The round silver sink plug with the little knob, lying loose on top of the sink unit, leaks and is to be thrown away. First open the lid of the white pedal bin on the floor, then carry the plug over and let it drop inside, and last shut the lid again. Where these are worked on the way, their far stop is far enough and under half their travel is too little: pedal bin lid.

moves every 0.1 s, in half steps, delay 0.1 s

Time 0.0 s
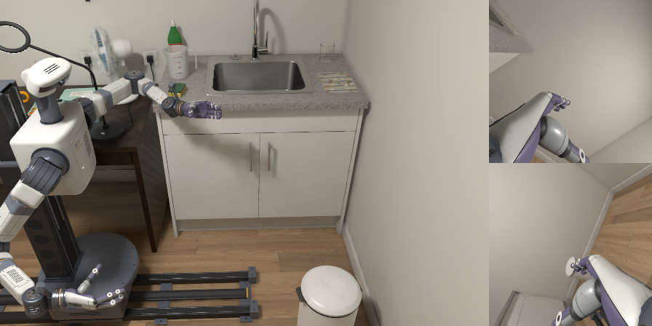C536 R390766459565490575574531440096t515488623i521606624m504606625r487607622l472604602e277762491 L460691603532484407406506467096t515512623i521394624m504394625r487393622l472396602e368702700

hold
L512492502504502499500
L529478506512508496500
L549462513519512493500
L560452521525514492500
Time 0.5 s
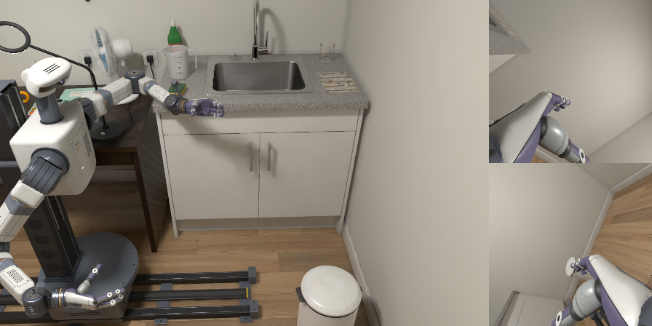C536 R390766459565490575574531440096t515488623i521606624m504606625r487607622l472604602e277762491 L463689603528488405405509470096t515512623i521394624m504394625r487393622l472396602e369701699

L563448529528514496500
L565442539530514497500
L555446544529512502500
L546450550527508504500
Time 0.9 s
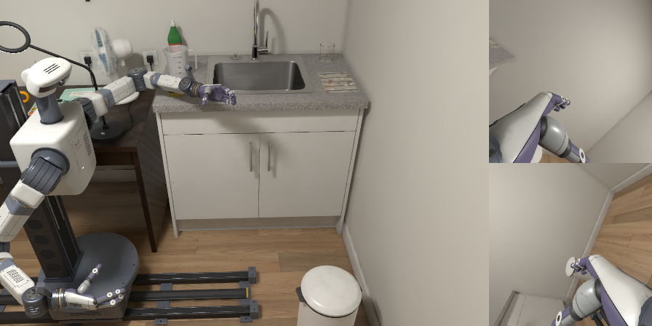C536 R390766459565490575574531440096t515488623i521606624m504606625r487607622l472604602e277762491 L474680608520503402403516481096t515512623i521394624m504394625r487393622l472396602e374697696

L533458545521506505500
L522468539517504505500
L514480526511502504500
hold
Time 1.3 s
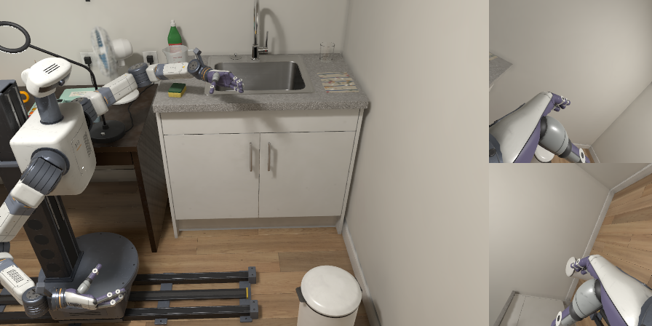C536 R390766459565490575574531440096t515488623i521606624m504606625r487607622l472604602e277762491 L481672617514519403402516489096t515512623i521394624m504394625r487393622l472396602e378690693

L502498502
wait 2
R500498500 L500500500
R500490500e500490500 L500490500e500486500
R500474500e500472500 L500474500e500470500
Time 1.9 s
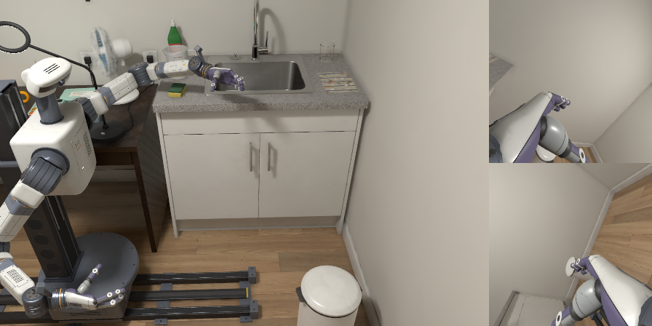C536 R390766459565490575574531440096t515488623i521606624m504606625r487607622l472604602e277762491 L482671619514521403402515489096t515512623i521394624m504394625r487393622l472396602e378689693

R500456500e500456500 L498454500e500454500
R500444500e498450498 L498444500e500448500
R500444500e498450498 L500444500e502448498
R500448500e498452498 L500448500e502452498
